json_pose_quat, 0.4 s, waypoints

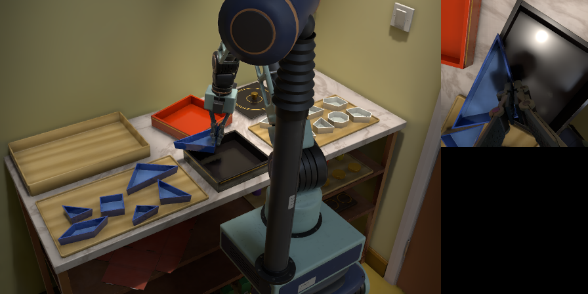R 523 -94 912, 5 6 -100, -69 -72 -8, 2. Base. Camera -622 629 1830, 69 -44 -58, -54 -84 1
{"arm": {"position": [0.523, -0.094, 0.912], "rotation": [0.039, -0.928, 0.370, -0.012], "gripper": 0.002}, "base": [0.000, 0.000, 0.000]}

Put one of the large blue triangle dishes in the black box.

{"arm": {"position": [0.520, -0.145, 0.903], "rotation": [0.039, -0.926, 0.374, -0.017], "gripper": 0.000}}
